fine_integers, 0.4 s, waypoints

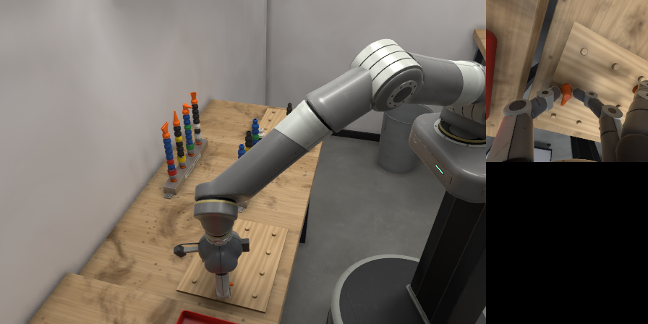R 703 172 30, -1 -6 -100, -5 -100 6, 22, tips 0 -24 176, 30 124 157, 0 21 178, -30 125 157. Base. Camera 708 776 840, -8 -80 -60, -99 12 -2
70295,17170,3023,30791,-805,-63,2231,0,-2420,17578,3034,12443,15729,0,2141,17809,-3034,12452,15711,0,0,0

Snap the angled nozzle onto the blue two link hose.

70293,17166,3025,30791,-807,-64,0,0,-1613,17577,3034,12376,15749,0,1319,17815,-3034,12489,15734,-5,-1,-1
